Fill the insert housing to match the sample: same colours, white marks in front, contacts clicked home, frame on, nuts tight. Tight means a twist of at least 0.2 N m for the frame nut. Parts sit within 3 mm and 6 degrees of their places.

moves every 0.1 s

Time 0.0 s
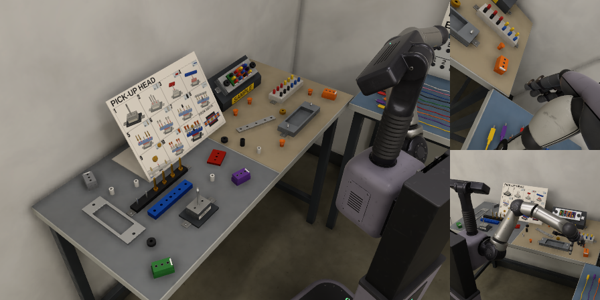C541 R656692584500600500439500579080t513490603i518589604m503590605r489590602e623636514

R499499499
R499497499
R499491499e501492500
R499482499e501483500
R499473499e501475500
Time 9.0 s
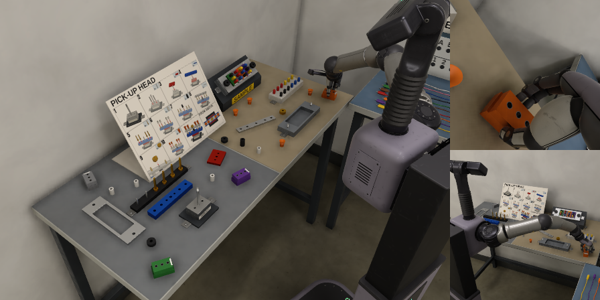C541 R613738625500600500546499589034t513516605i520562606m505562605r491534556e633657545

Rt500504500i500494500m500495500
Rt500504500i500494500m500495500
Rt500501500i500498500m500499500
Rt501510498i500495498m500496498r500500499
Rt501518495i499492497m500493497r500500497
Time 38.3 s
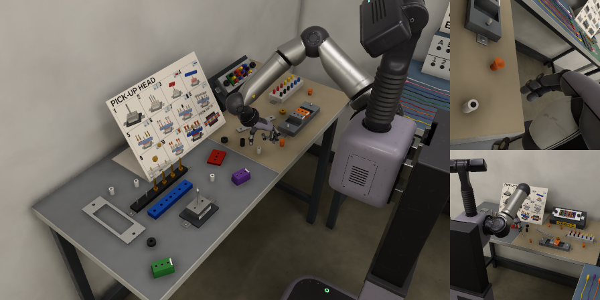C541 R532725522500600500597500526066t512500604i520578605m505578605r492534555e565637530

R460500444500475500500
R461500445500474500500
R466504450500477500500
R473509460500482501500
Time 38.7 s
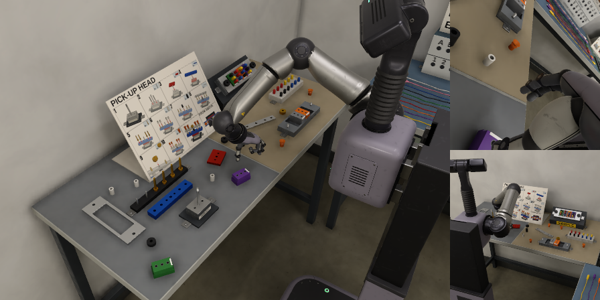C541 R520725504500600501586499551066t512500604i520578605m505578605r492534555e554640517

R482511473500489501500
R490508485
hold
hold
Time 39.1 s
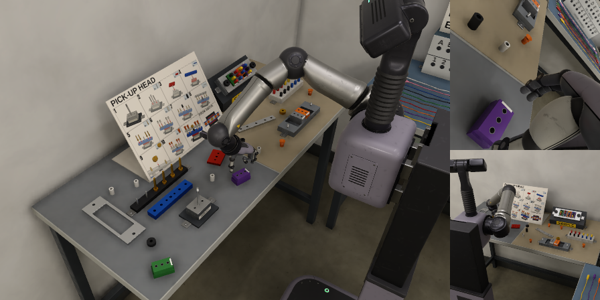C541 R515728497500600501581500559066t512500604i520578605m505578605r492534555e550643511

hold
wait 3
R501500501
hold
hold
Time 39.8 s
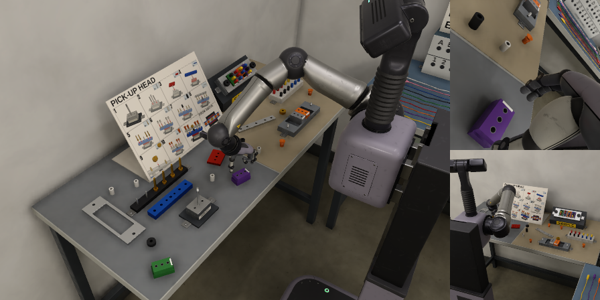C541 R515728498500600500581500559066t512500604i520578605m505578605r492534555e550643511

hold
hold
R501511500500499499500
R502522500
R502528500499499499500
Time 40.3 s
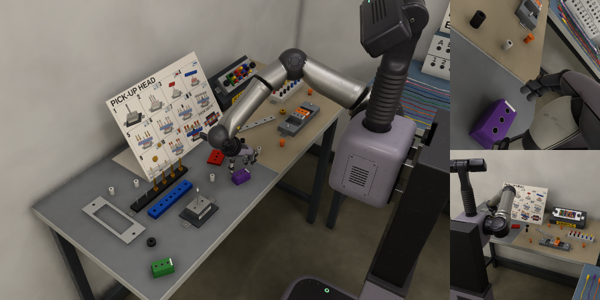C541 R515731498500600500580500560066t512500604i520578605m505578605r492534555e549645511

R501527500
R501518500
hold
R500503499
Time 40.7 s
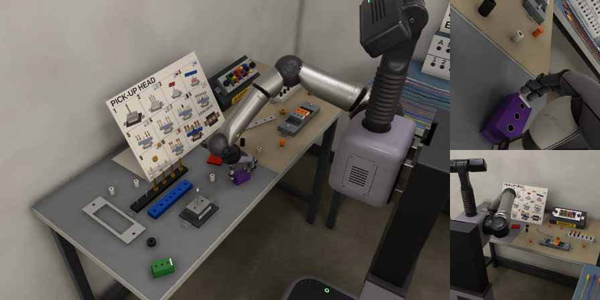C541 R515738498501600499580500560066t512500604i520578605m505578605r492534555e548649511

hold
hold
hold
Rt500506500i500495500m500495500
hold
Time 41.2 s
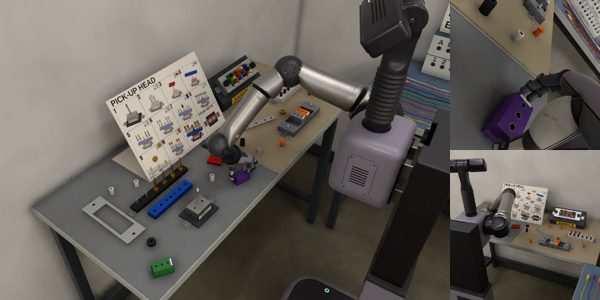C541 R515738498501600500580500560061t513502604i520576605m505576605r492534555e548650511

Rm500495500
Rt500505500i500495500m500495500
Rt500505500m500495500
Rt500505500i500495500m500495500
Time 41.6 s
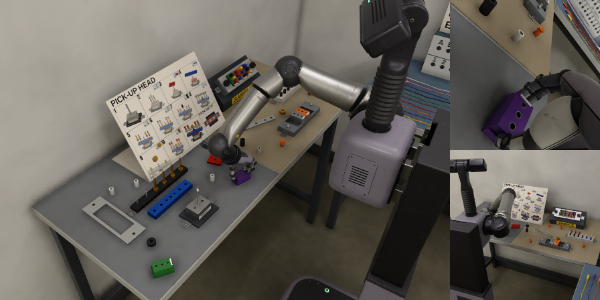C541 R515738498501600499580500560050t513508604i520570605m505570605r492534555e548650511

Rt500501500i500495500m500495500
Ri500500499m501500500
Rt500509500i500497500m500497500r500500499
Rt501519498i499494499m500494498r500500497
Rt502524496i499490499m500490497
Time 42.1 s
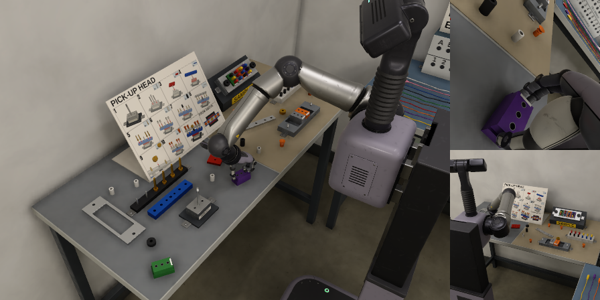C541 R515738498501600499580500560048t513509605i520569605m505569605r492534554e548650511

Rm500489497
R501491500t501522496i499488499m500488498r500500498
R501475500r500500498
R502459501r500500498
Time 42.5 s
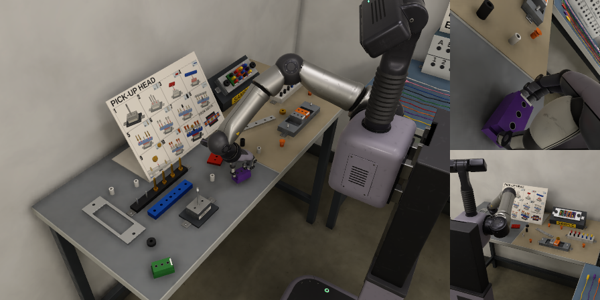C541 R515734498501600499580500560046t513510604i520569605m505569605r492534551e548648511

R505449504
R512452515500505500500r500500498
R523465530500512501500e528470524
R533479544500519501500
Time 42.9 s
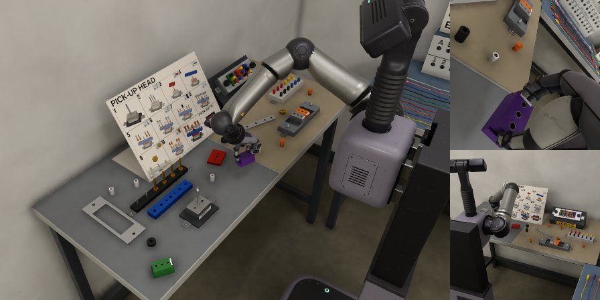C541 R519721504500600500584500554046t513510604i520569605m505569605r492534549e555638516

R541490553499522502500r500501498
R544496557499524502500
R546498559499524502500
R546499559500525501500
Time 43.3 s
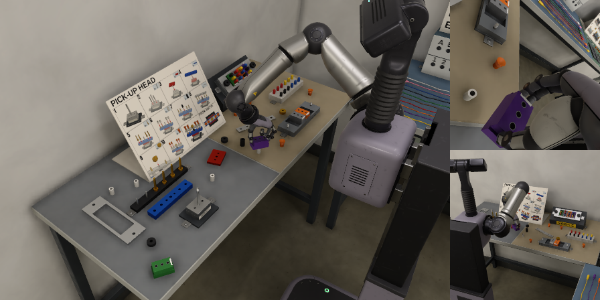C541 R533719523497600499595503531046t513510604i520569605m505569605r492535547e568633530

R546499559500524501500r500501499
R546500559500524501500
R546500559500524502500
R546500559500524502500
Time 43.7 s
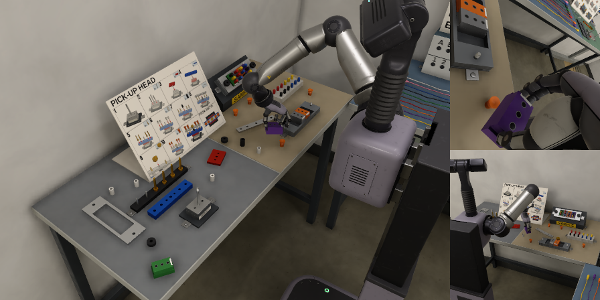C541 R547719542495600499600505504046t513510604i520569605m505569605r492536546e584633541

R546499558501524502500
R546499558501524501500
R545499558501524501500
R545499559501524501500
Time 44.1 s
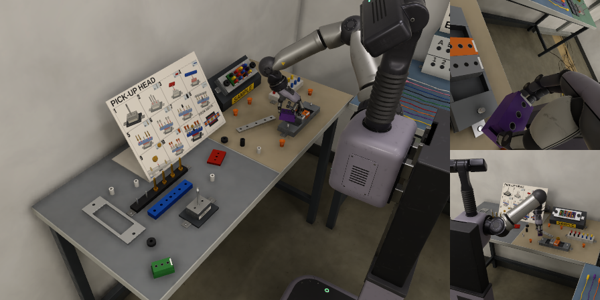C541 R561719562493600501597507478046t513510604i520569605m505569605r492536546e600635548

R545500559501524501500
R546500559501524501500
R545500558502524501500
R542502553502522501500
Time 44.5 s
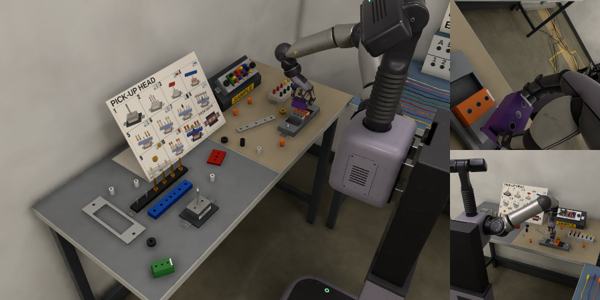C541 R575719581492600504588509453046t513510604i520569605m505569605r492536546e610641551

R535508544502519501500
R525516531501513501500
R514523518
R506523507501503500500
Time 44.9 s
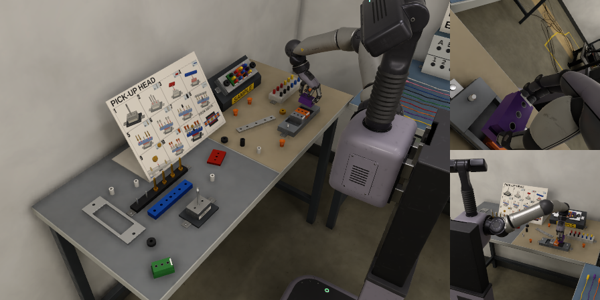C541 R583725592491599506580510441046t513510604i520569605m505569605r492536546e613646554

hold
R500507499
hold
hold
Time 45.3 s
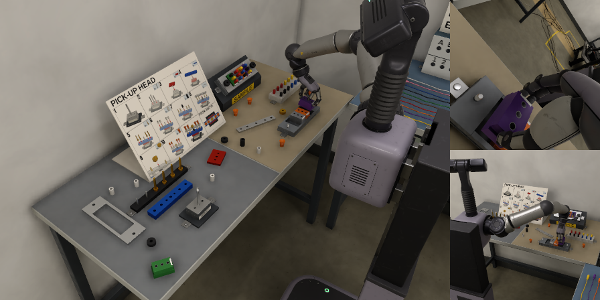C541 R583728592492599506580511440046t513510604i520569605m505569605r492536546e612648554

hold
hold
hold
hold
R499498498
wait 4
R500499499500500499500
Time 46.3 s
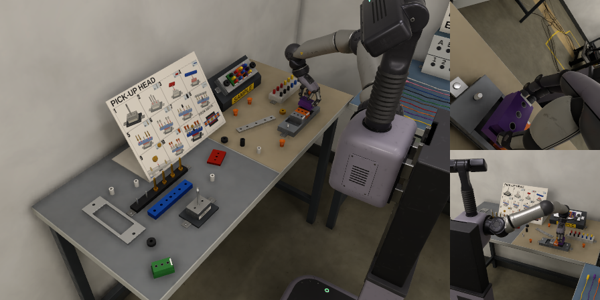C541 R583728592492599506580511440046t513510604i520569605m505569605r492536546e612648554

R500500499
R499504499499500499500
R499507499
R499509498
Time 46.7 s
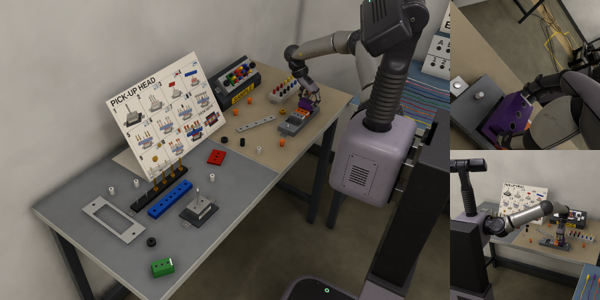C541 R583729592493600506580509440046t513510604i520569605m505569605r492536546e610649554

R499509497
R499508497
R500507497
R501505497
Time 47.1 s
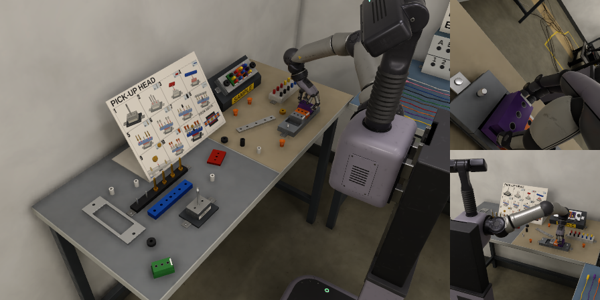C541 R582732591493600505580509440046t513510604i520569605m505569605r492536546e609650555

R502503497
R502501497500500499500
R501500498499500498500t502523496i500489499m499488497
R499502500497500496500
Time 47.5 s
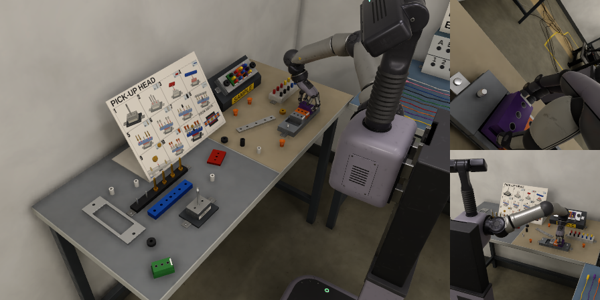C541 R583733591494600505580508440046t513509604i520568605m505568605r492536546e609650555

R498504501496500494500
R498508501495500494500
R497510501496500495500
R498509500
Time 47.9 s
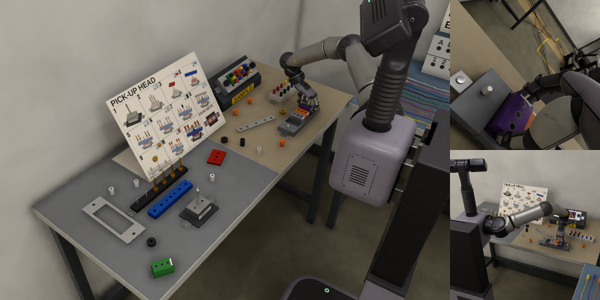C541 R582736591500600500580500440046t513509604i520569605m505568605r492536546e603654555

R499505499499500498500
hold
R500499499
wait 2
Rt501512499i500495500m500494499
R500499499t500499500i500499500m500499500
Rt500498500i500501500m500501500
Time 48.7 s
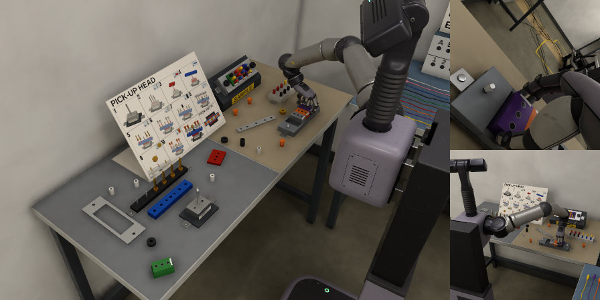C541 R582737591501600500580499440049t513508605i520569605m505569605r492536546e601655555

Rt500498500i500503500m500503500
Rt500497500i500504500m500504500
Rt500493500i500507500m500507500r500499502
Rt500495500i500505500m500505500r500498505
Rr500498505
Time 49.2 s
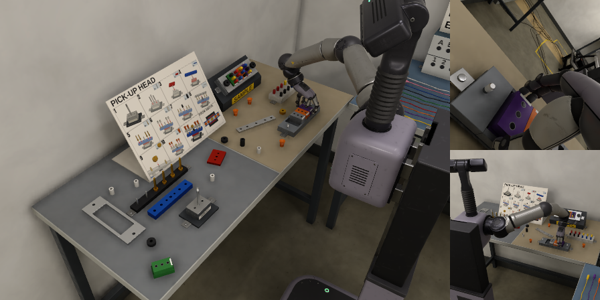C541 R582737591501600499580499440061t513502605i520576605m505576605r492535548e601655555

R500490498r500499505
R499475497r500500504
R492462490500499500500t500498500i499502500m500502500r500500504
R481456478500498500500
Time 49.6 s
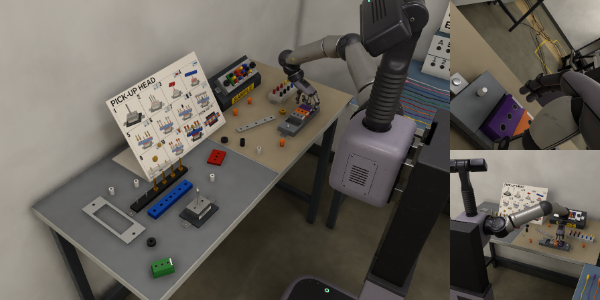C541 R582731591501600500580499440063t513501605i520577605m505577605r492534554e603652555

R469459465500497500500t500499500e499469490
R460465456500496500500i500501500
R456471451500496500500
R454475449500496500500
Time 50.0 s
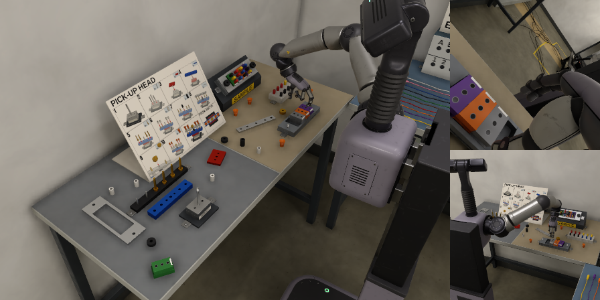C541 R571719579501600500582499443066t513500605i520579605m505578605r492534556e602643552

R453476449500496500500
R453476448500496501500
R453476448500496501500
R453476448500495501500
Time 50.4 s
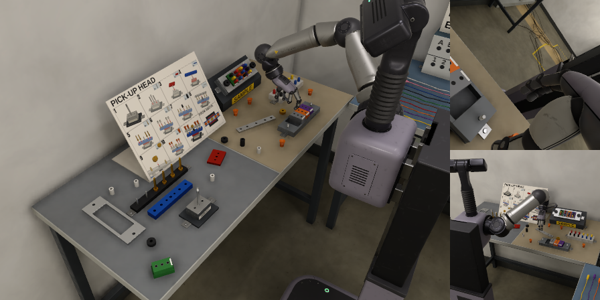C541 R556712563501600501585500447066t513500605i520579605m505578605r492534556e595636547

R457478452
R463481459499496500500
R473487469
R485492482
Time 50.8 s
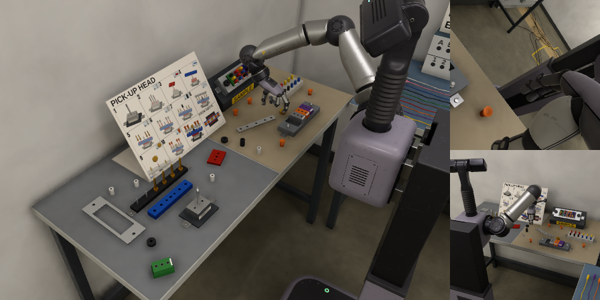C541 R543706549501600500587500451066t513500605i520579605m505578605r492534556e586633542

hold
hold
R500499498
hold
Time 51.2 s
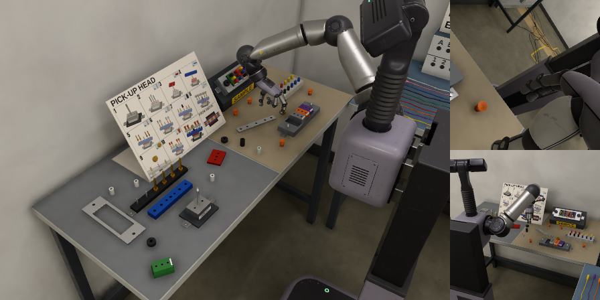C541 R542705547500600500587500451066t513500605i520579605m505578605r492534556e585633542

hold
B501503505
B502507515
B504513526
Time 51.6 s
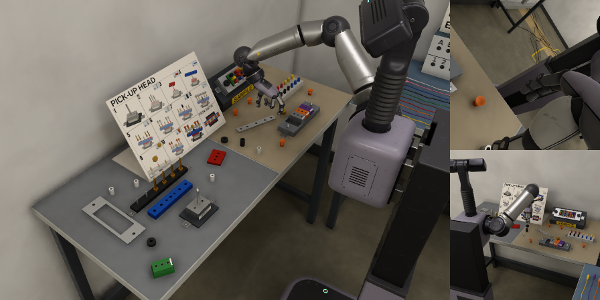C541 R538705544500600500589500454066t513500605i520579605m505578605r492534556e582633540

B506518537
B507523547
B507527556
B508530563
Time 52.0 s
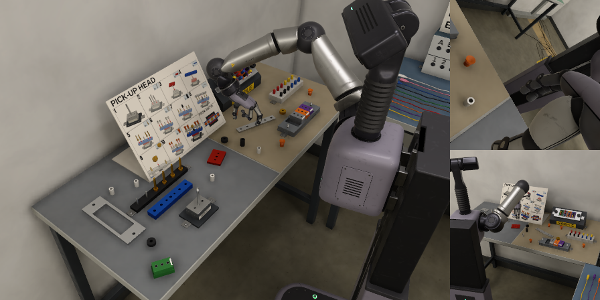C541 R519705529500600500594500465066t513500605i520579605m505578605r492534556e563633530

B509533570
B510536575
B510539579
R500499498 B510540581
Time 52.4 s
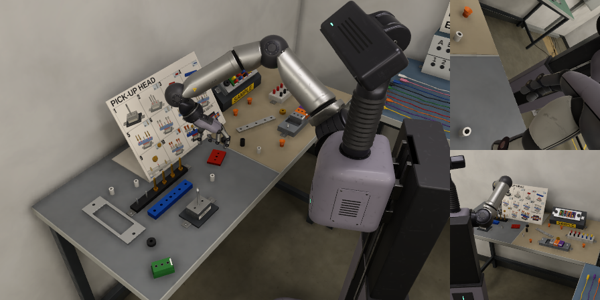C541 R489705492501600500599499489066t513500605i520579605m505578605r492534556e534633508

B510539582
B510539580
B510538578
B510536574
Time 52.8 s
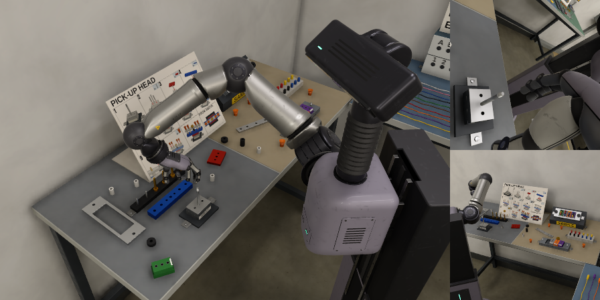C541 R469705452501600500599499513066t513500605i520579605m505578605r492534556e510633477

B509533569
B508529562
B507525554
B506521544
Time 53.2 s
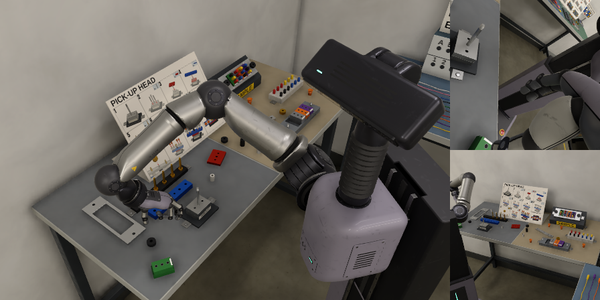C541 R461705419500600500595499530066t513500605i520579605m505578605r492534556e496633450

B505517534
B504512524
B502506513
hold
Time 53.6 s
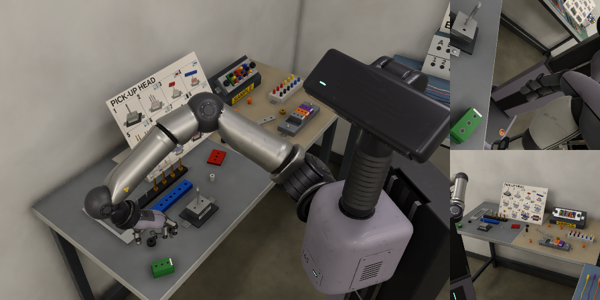C541 R459705407500600501593499536066t513500605i520579605m505578605r492534556e491633437

hold
hold
hold
hold
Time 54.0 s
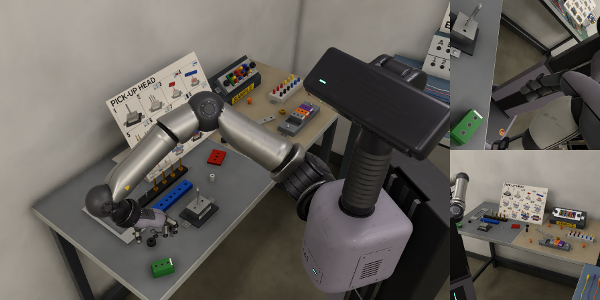C541 R459705408500600500593500535066t513500605i520579605m505578605r492534556e491633438

hold
hold
R502511499
R502524499
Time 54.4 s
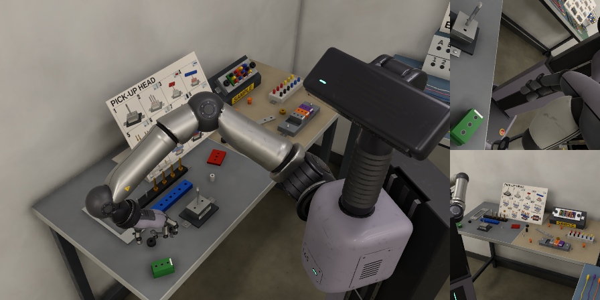C541 R460707408500600500593500536066t513500605i520579605m505578605r492534556e491633438

R502539499
R502546499500499501500
R502544500
R502536499
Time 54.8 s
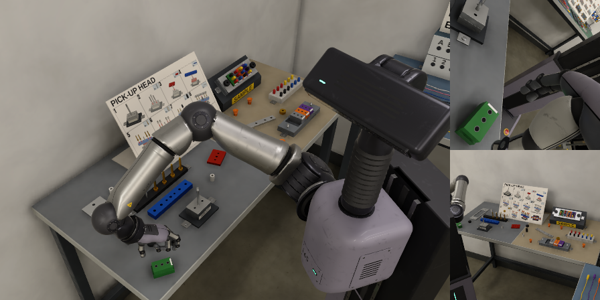C541 R460719408500600500593500536066t513500605i520579605m505578605r492534556e488639436

R502522499
R502511499
hold
hold
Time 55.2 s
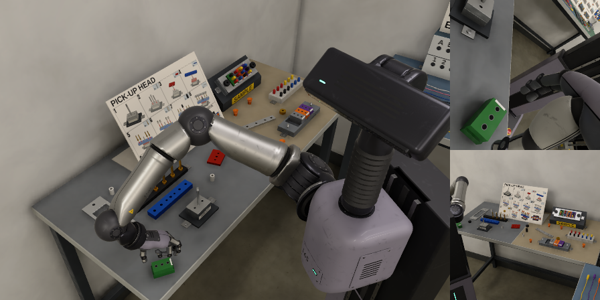C541 R460725408500600500593500536066t513500605i520579605m505578605r492534556e487641436

hold
hold
R501510501
R501521503500501500500
R501529504500501499500
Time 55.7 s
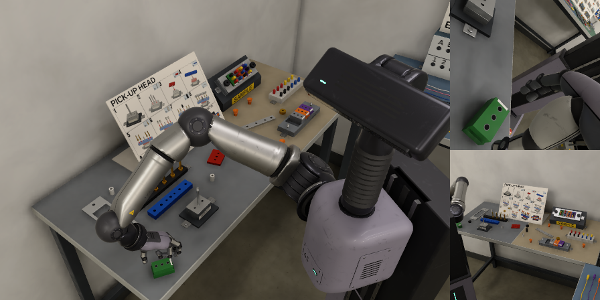C541 R460727408500600500593500536066t513500605i520579605m505578605r492534556e486643436

R501529504
R501526502
R502521501
R501514500
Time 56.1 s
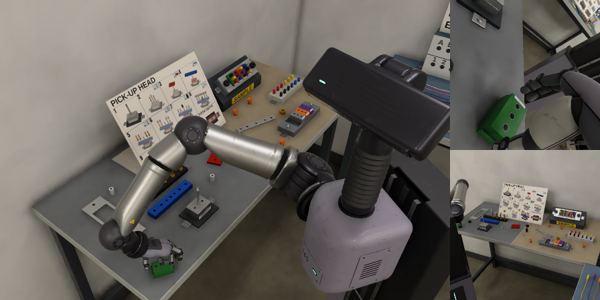C541 R460735409501600500594499535066t513500605i520579605m505578605r492534556e484648434

R501507500
hold
hold
hold
Rt500504500i500497500m500496500
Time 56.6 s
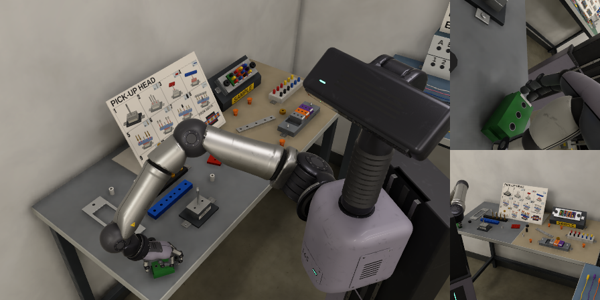C541 R460738409501600500593499536066t513500605i520579605m505578605r492534556e483649434

Rt500505500i500496500m500495500
Rt500505500i500496500m500495500
Rt500505500i500496500m500495500
Rt500505500i500496500m500495500
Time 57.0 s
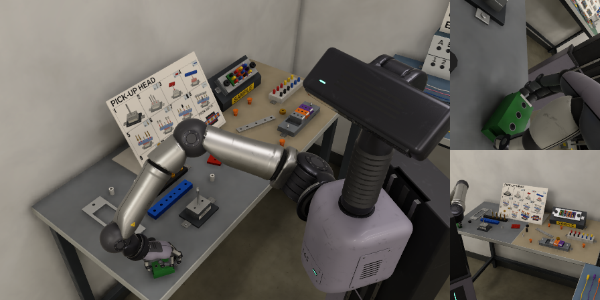C541 R460738410501600500593499535054t513506605i520574605m505572605r492534556e483649434

Rt500505500i500496500m500495500
Rt500504500i500496500m500495500
Rt500499500i500496500m501500500
Ri500495500
Rt500501500i501500500m500499500
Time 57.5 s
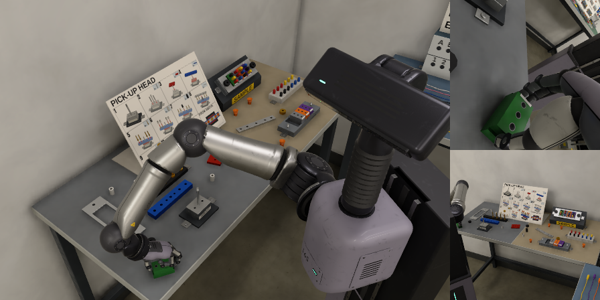C541 R460738409501600500593499535050t513506605i520569606m506570606r492534556e483649434

Rt500511500i500498500m500495499r500500499
Rt501520498i499494499m499491498r500500497
R501497499t501524497i499490499m500489498
R503485499500501501500
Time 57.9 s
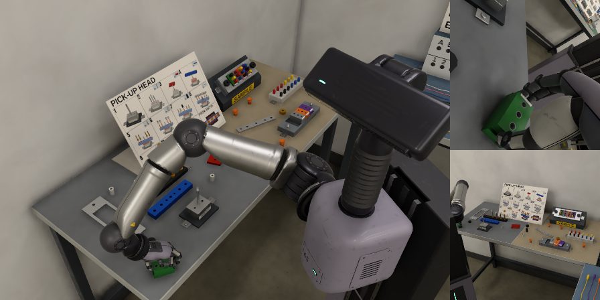C541 R460738409501600500593499535047t513509605i520569605m505569605r492534553e483649434

R504471498500503502500t501522496i499489499m500487497r500500498
R506458498499504504500r500500498
R507450498499505504500r500500498
R507446498499505504500
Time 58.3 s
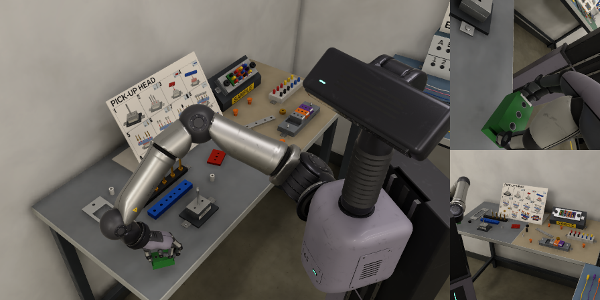C541 R461725409497600499595503531046t513509605i520569605m506568605r492534551e487642438

R507444498499505504500r500500498
R507444498499505504500e522470514
R507445497499505504500
R506450498499504503500r500501498
